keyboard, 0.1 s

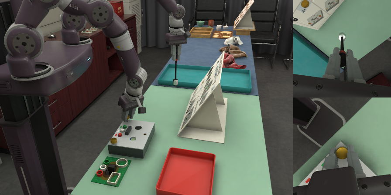R -101 578 978, -24 93 29, 78 1 63, 23. L 135 414 1269, 0 100 0, -95 0 -31, 13. Base. Camera 1451, -1 45 89, 100 3 0

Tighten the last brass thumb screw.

R> x23 L> x13
